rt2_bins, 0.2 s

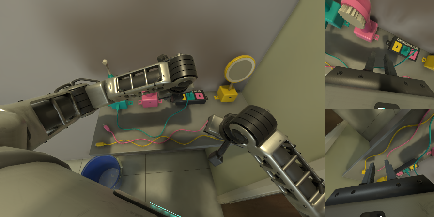R 377 -66 90, 38 9 -92, 4 99 12, 28. L 461 129 119, 38 25 -89, 60 -80 3, 24. Base. Camera 110 26 513, 57 21 -79, 35 -94 0

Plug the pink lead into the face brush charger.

0 137 122 127 135 138 103 190 105 158 123 126 131 145 199 128 128 128
